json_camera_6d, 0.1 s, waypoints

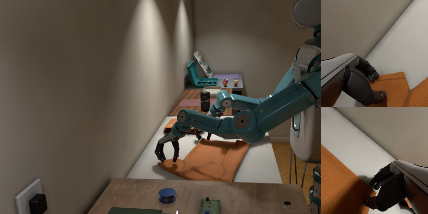R 216 150 1681, 7 96 25, -90 -5 43, 29, tips 15 25 124, 21 69 125, 4 69 125. L 36 223 1454, 7 96 25, 91 4 -42, 35, tips 15 -22 124, 21 -72 125, 4 -72 125. Base. Camera 609, -7 -97 -25
{"right": {"position": [0.216, 0.150, 1.681], "rotation": [-0.425, 0.259, -0.867, -0.903, -0.048, 0.428], "gripper": 0.029, "thumb": [0.015, 0.025, 0.124], "index": [0.021, 0.069, 0.125], "middle": [0.004, 0.069, 0.125]}, "left": {"position": [0.036, 0.223, 1.454], "rotation": [0.417, -0.260, 0.871, 0.906, 0.045, -0.421], "gripper": 0.035, "thumb": [0.015, -0.022, 0.124], "index": [0.021, -0.072, 0.125], "middle": [0.004, -0.072, 0.125]}, "base": [0.000, 0.000, 0.000]}

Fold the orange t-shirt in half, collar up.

{"right": {"position": [0.217, 0.159, 1.683], "rotation": [-0.417, 0.259, -0.871, -0.906, -0.047, 0.420], "gripper": 0.029, "thumb": [0.015, 0.025, 0.124], "index": [0.021, 0.069, 0.125], "middle": [0.004, 0.069, 0.125]}, "left": {"position": [0.036, 0.232, 1.456], "rotation": [0.417, -0.260, 0.871, 0.906, 0.045, -0.420], "gripper": 0.035, "thumb": [0.015, -0.022, 0.124], "index": [0.021, -0.072, 0.125], "middle": [0.004, -0.072, 0.125]}, "base": [0.000, 0.001, 0.000]}
